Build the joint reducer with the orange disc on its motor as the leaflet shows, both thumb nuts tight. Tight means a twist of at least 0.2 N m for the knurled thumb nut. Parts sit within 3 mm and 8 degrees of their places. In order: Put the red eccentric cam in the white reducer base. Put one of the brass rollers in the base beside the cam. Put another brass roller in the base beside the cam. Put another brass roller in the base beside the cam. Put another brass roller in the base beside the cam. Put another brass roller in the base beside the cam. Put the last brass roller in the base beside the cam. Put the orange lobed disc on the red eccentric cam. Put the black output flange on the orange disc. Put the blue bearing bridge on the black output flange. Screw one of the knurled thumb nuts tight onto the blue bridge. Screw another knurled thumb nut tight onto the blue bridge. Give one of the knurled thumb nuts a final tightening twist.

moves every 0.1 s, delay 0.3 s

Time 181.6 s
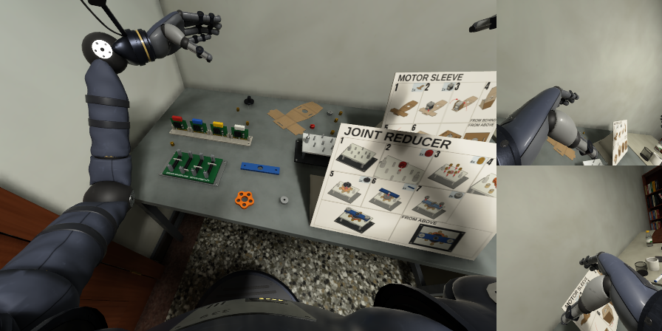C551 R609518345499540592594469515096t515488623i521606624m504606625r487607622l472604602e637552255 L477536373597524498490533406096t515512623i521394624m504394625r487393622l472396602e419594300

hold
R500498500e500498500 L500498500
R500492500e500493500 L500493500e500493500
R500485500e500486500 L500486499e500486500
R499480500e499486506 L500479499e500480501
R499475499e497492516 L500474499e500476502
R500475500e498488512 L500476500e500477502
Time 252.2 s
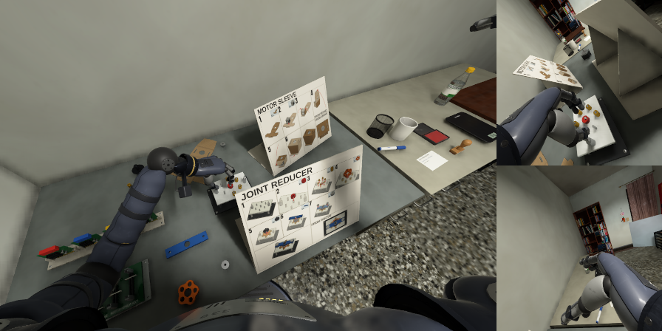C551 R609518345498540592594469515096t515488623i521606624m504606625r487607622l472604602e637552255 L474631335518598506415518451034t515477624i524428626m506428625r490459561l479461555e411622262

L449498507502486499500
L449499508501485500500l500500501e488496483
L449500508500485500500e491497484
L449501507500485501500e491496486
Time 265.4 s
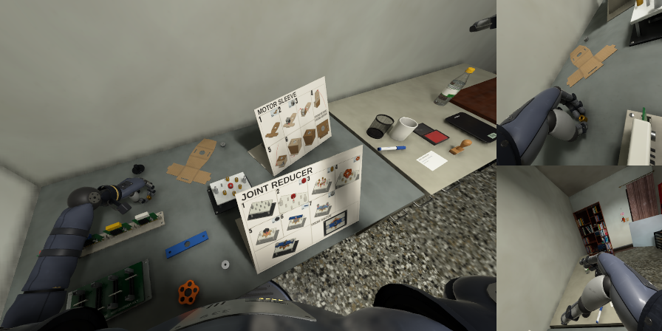C551 R609518345499540592594469515096t515488623i521606624m504606625r487607622l472604602e637552254 L398660336503600508467509406013t515467624i524437625m507440625r490460566l478460559e394618232

Lt500501500i500503501m500499500
Lt500496499i500500499m499501499
Lt501491497i499501498m499504498r500500498l501500498
Lt501490497r500500497
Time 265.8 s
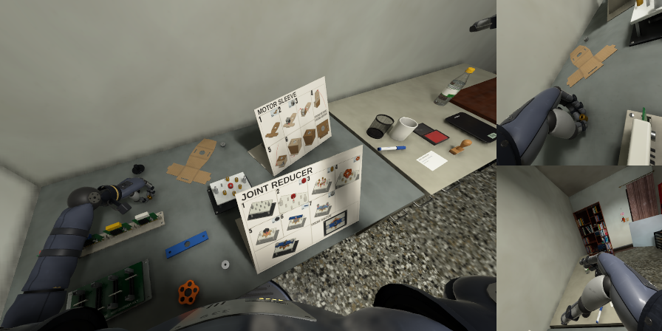C551 R609518345499540592594469515096t515488623i521606624m504606625r487607622l472604602e637552254 L398660336503600508467509406008t515465625i524439626m507444625r490460566l478460559e394618232

Lt501496499m500502500l501500497
Li500504499r500500497
Lt501497499i500505499r500500497l500500498
Lt501495498i499505499m500501499l500500498
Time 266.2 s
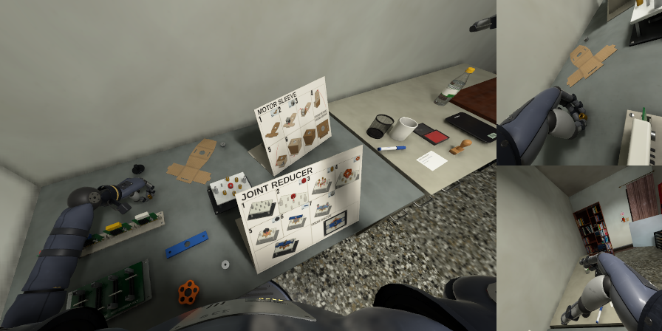C551 R609518345499540592594469515096t515488623i521606624m504606625r487607622l472604602e637552254 L398660336503600508467509406004t515461623i523438625m506446624r490460564l479460558e394618232

Lr500500497l500500498
L500498500l500499498
L500491500t501495499r500499497l500499498
L502483500500501500500i500505499l500499498
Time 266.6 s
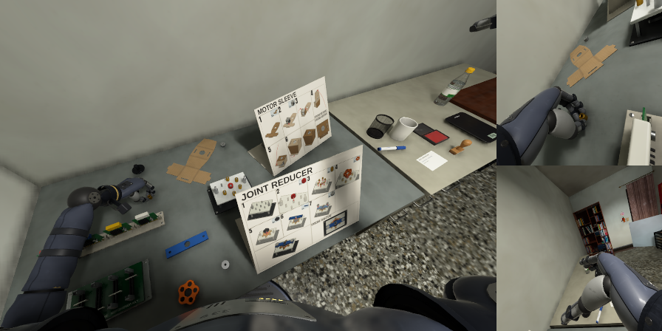C551 R609518345499540592594469515096t515488623i521606624m504606625r487607622l472604602e637552254 L398660336503600508467509406004t515462623i524438625m506446624r490460561l479460555e394618232

L512477500503503499500l500499498
L523474501506506497500r499499499
L531473501509509496500e504504497
L534474501511511495500e506505497
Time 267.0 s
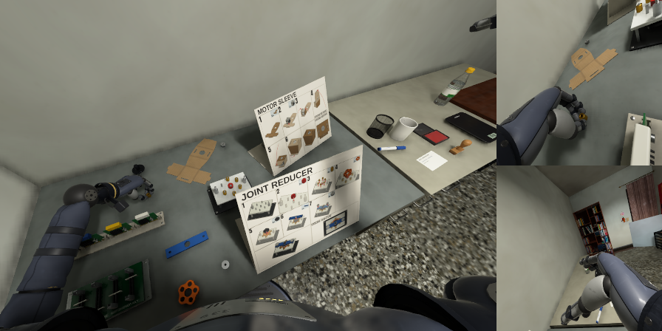C551 R609518345499540592594469515096t515488623i521606624m504606625r487607622l472604602e637552254 L399655336503600509466509406004t515462624i524438625m506446624r490459558l479459553e392617232

L537476502510513494500t501494498i499506498m500501500r500499499e505504500
L539476503508515495500t501493498e503502507
L542479503504516497500t501494498r500499499l500500499e502501516
L545482504501517499500r500499499
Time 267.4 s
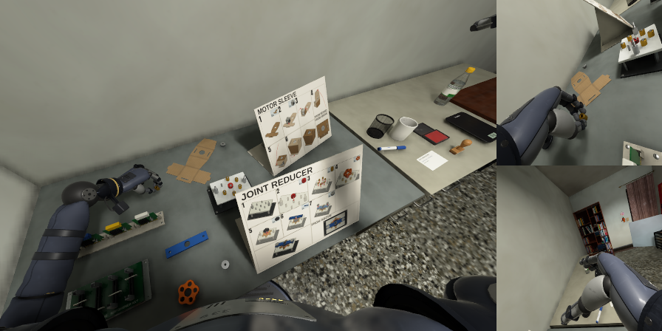C551 R609518345499540592594469515096t515488623i521606624m504606625r487607622l472604602e637552255 L413643337511597522454525415004t515462624i524439625m506446624r490458557l478458552e393618230

L548486505500517499500
L549491505499517500500t502493498
L549495505497516503500t502494498
L547498506496515506500t502493498
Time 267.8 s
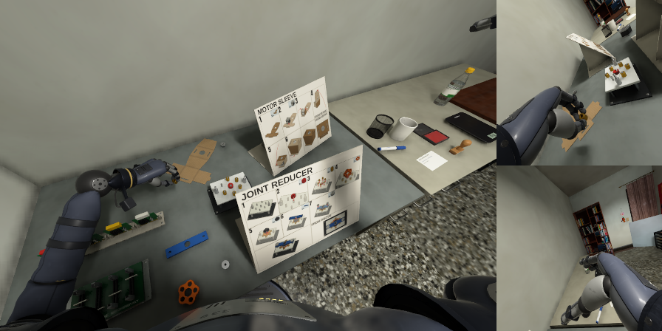C551 R609518345499540592594469515096t515488623i521606624m504606625r487607622l472604602e637552254 L433634339520595523435531430004t515462624i524439625m506446624r490457556l478458551e395618237

L546500505494514509500t502492498i498506498e519500542
L545502505493512510500t502491497i498507497m500502499
L541507504495509509500
L534512503497507507500
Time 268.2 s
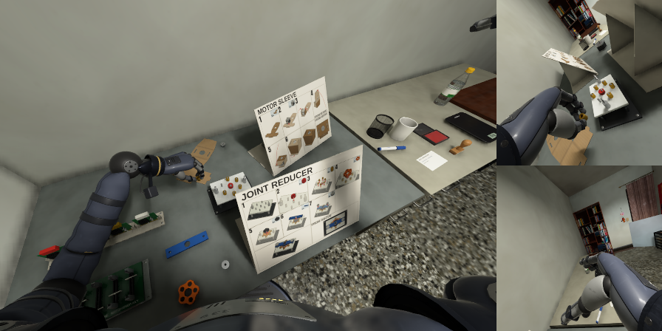C551 R609518345499540592594469515096t515488623i521606624m504606625r487607622l472604602e637552254 L454632341518597513418522447004t515462624i524439625m506446624r490457556l478458551e398618253

L520514502498505504500i499508498
L507514501
L501509500t502493498i499507498m500501500
L500503499t501495499m500499501
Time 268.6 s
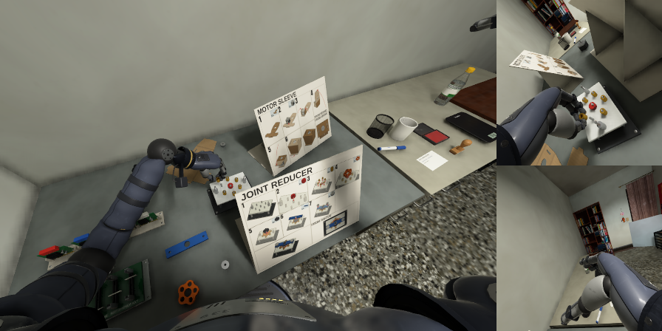C551 R609518345499540592594469515096t515488623i521606624m504606625r487607622l472604602e637552254 L471636343507600504410508457003t515461624i523439625m506447624r490457556l478458551e408618268

hold
Li499506498
Lt502494498
hold
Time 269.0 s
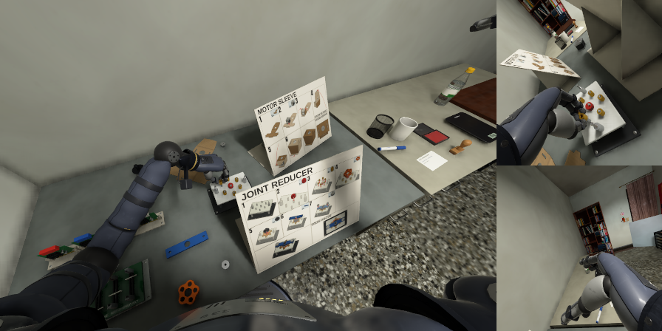C551 R609518345499540592594469515096t515488623i521606624m504606625r487607622l472604602e637552255 L471640343506600503410507458004t515462624i524439625m506447624r490457556l478458551e410618268

hold
L500500500
L500502501500500502500
L501503501
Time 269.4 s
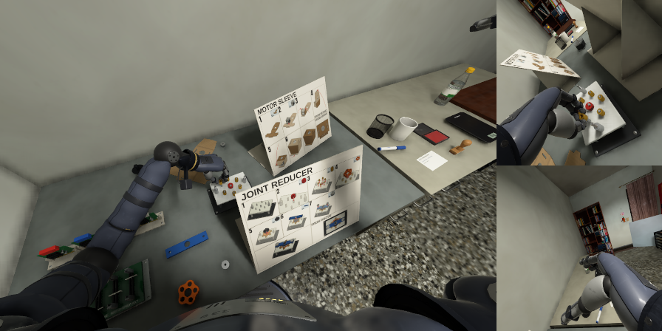C551 R609518345499540592594469515096t515488623i521606624m504606625r487607622l472604602e637552254 L471640343506600504410507458004t515462624i524439625m506446625r490457556l478458551e409618268

L501504500500500501500
L500504500
L500504500
L500505500
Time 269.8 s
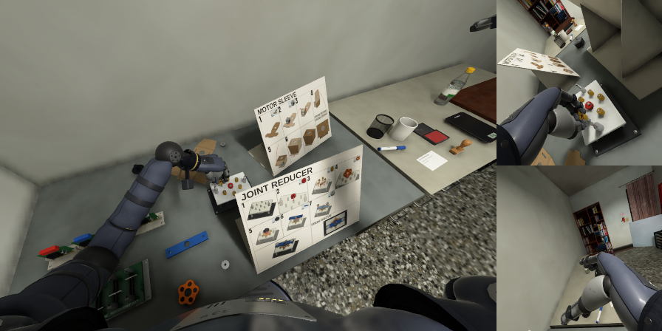C551 R609518345499540592594469515096t515488623i521606624m504606625r487607622l472604602e637552254 L471641343505600504410506458004t515462624i524439625m506446625r490457556l478458551e410618269

L500505499
L500504499
L500504500
L500505500
